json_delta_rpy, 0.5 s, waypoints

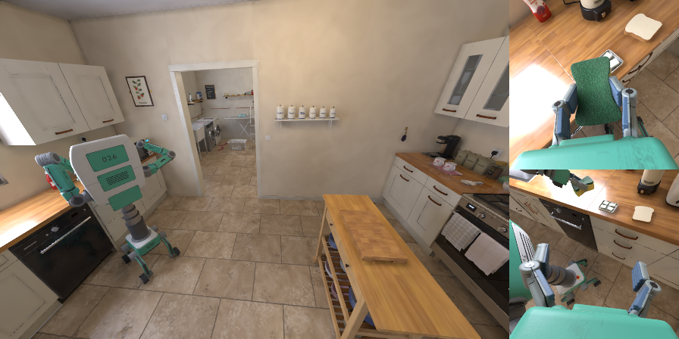R 317 -269 294, 35 71 -61, 73 -62 -31, 116. L 478 124 170, 73 -6 -68, -9 -100 0, 46. Base. Camera -1895 406 1008, 50 -73 -46, -84 -55 -4

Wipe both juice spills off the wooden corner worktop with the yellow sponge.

{"right": {"position": {"x": 0.4, "y": 1.7, "z": 0.3}, "rotation": {"roll": -0.2, "pitch": 0.0, "yaw": 0.0}}, "left": {"position": {"x": -30.3, "y": -3.7, "z": 4.0}, "rotation": {"roll": 0.1, "pitch": 0.5, "yaw": 4.9}, "grip": 0.38}, "base": {"forward": 0.1, "left": 0.2, "turn_left": 0.0}}
